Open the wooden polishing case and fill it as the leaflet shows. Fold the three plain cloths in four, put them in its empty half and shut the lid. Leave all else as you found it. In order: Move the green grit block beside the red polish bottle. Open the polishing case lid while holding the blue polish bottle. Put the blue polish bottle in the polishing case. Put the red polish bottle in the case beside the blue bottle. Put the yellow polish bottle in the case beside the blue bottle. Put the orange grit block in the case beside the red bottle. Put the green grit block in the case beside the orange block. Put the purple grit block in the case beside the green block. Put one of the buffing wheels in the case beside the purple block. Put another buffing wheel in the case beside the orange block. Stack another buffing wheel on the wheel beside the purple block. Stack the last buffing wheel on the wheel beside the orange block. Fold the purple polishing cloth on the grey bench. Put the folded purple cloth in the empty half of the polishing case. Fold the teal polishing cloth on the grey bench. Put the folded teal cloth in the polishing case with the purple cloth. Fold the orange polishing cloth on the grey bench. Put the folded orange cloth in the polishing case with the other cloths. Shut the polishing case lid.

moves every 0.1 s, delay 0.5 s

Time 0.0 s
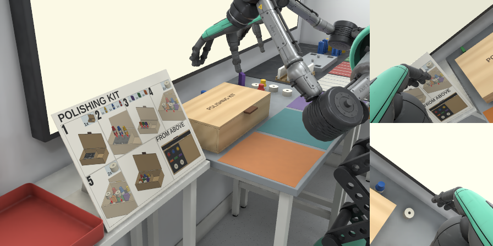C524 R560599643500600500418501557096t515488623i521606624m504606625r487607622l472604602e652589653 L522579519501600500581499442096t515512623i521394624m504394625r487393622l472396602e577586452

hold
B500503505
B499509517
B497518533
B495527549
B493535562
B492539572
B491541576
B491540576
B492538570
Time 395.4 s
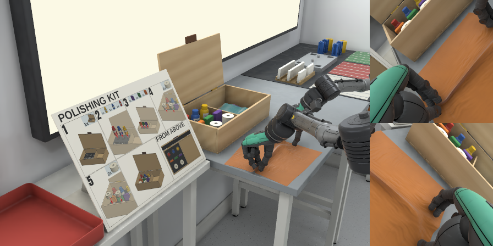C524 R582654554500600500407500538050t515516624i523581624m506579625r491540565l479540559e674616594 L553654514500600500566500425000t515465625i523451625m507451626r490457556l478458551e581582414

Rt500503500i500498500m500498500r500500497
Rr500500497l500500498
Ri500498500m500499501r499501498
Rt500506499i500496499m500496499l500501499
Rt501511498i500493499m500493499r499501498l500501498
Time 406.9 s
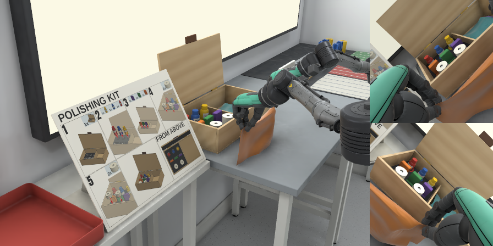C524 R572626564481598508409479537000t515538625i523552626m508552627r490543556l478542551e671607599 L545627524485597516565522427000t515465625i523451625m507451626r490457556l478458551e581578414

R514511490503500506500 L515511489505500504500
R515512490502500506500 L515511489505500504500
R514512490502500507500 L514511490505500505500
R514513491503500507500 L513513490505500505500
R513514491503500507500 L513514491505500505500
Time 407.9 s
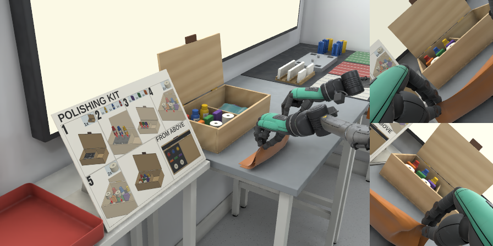C524 R584637556462591516416459535000t515538625i523552626m508552627r490543556l478542551e684616599 L557637515471590532560543432000t515465625i523451625m507451626r490457556l478458551e591576402

R510514493502500505500 L509513493504501503500
R508513494502500504500 L508512494503500503500
R508512495502500504500 L507512494502500503500
R507512495501500503500 L508512495502500502500
R507510496501500503500 L506509496502500502500
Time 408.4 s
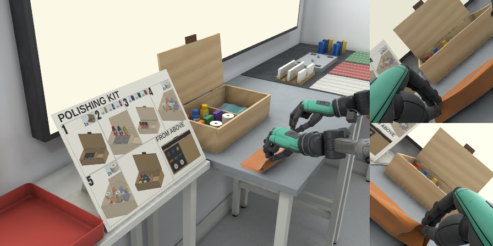C524 R590645552451585520422447533000t515538625i523551626m508552627r490543556l478542551e691620598 L563645511464584541556554437000t515465625i523451625m507451626r490457556l478458551e592577401

R505507497 L506507497502500501500
R503504498
hold
hold
hold
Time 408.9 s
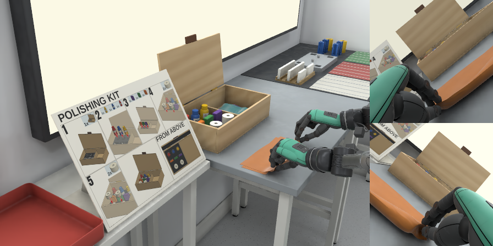C524 R593650549446582522425442531000t515538625i523551626m508552627r490543556l478542551e695623596 L566650509461581544554558439000t515465625i523451625m507451626r490457556l478458551e592579401

hold
R501500499 L501500499
R502500499 L502500498
R503501498 L503500498
R504500498 L503499498
R503500498t501516494i499494497m498492495r500499502l500499501 Lt501488497i499503499m499503498r500501502l500501501
R502499499500500499500t500509497i500498499m498497497r500499503l500499503 L501498499499500499500t501492498i500499500m499498499r500501504l501501503
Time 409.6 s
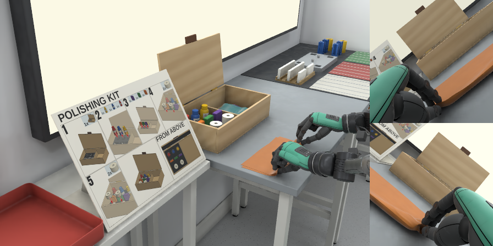C524 R594651549446581522425442531000t515538625i523552626m508552627r490543556l478542551e696623595 L567651508461581544553559440000t515465625i523451625m507451626r490457556l478458551e592579401

R500499499t500497499i500507500m499507499r500498508l501497506 L501498500t500500499i500491500m499490500r500503507l501502507
R500497499499500499500t500501499i500502500m499502499r500499505l501498507 L501498500499500499500t500496499i500495500m500495500r500502508l500501505
R500497500499500499500t500495499i500508500m500507499 L500498500499500499500t500503499i500489499m500490500l500501503
R501498500499500498500t500498500i500503500m500503500r500500502 L500498500498500499500t500501500i500496500m500497500l500500502
R501498500t500492500i500508500m500508500r500500502e496497503 L501497500498500499500t500508500i500492500m500492500
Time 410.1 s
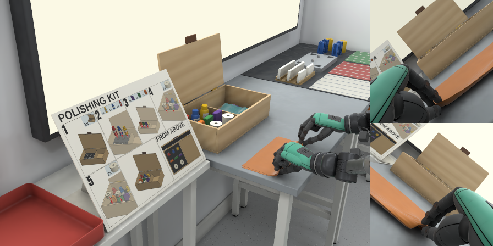C524 R595651548446581522425442531000t515538625i524552625m507552626r490542557l478541552e696623595 L568651507461581544554559439000t515465625i524450626m506450625r490458558l478459552e593579401

R501497499499500498500t500497500i500502500m500502500 L502496499498500499500t500503500i500498500m500498500r500500501
R502496499499500497500t500493500i500507500m500507500r500500502 L502496499498500498500t500508500i500493500m500493500l500500501
R502495498499500497500t500498500i500502500m500502500 L502495499498500498500t500502500i500498500m500498500
R502495498499500497500t500493500i500507500m500507500 L501495499498500498500t500507500i500493500m500493500
R501495499499500497500t500498500i500502500m500502500 L501495499498500498500t500503500i500498500m500498500l501500501
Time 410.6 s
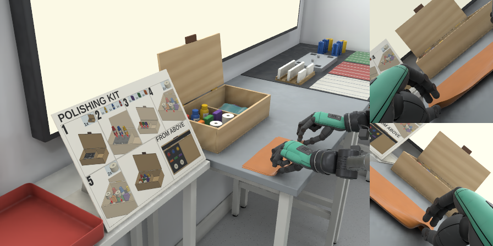C524 R596650548448583521423444532012t515533624i524561625m506561625r490541564l479539559e696623595 L568650507463583542555556438013t515467624i524439625m506439625r490460566l478461558e593578400

R499493500499500497500t500493500i500507500m500507500 L498494501498500498500t500507500i500494500m500494500
R497491502498500496500t500498500i500502500m500502500 L496492503497500497500t500502500i500498500m500498500
R495491503498500496500t500493500i500506500m500506500 L495491504496500497500t500505500i500495500m500495500
R495492504498500496500t500498500i500502500m500502500 L495492504496500497500t500502500i500498500m500498500
R496493503499500496500t500495500i500504500m500504500 L496493503497500497500t500504500i500496500m500496500
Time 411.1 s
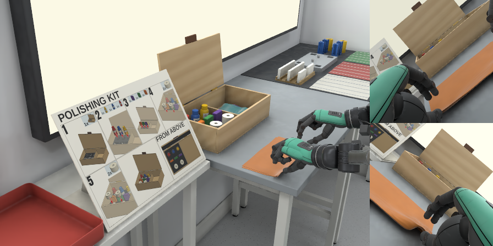C524 R597648547452586520421449533025t515527624i524567625m506567625r490540566l479539559e694622596 L569648507466585539557552436026t515473624i524432625m506432625r490460566l478461559e594575399

R497494502499500497500 L497495502
R498496501i500502500m500502500 L499496501
hold
hold
L500500500
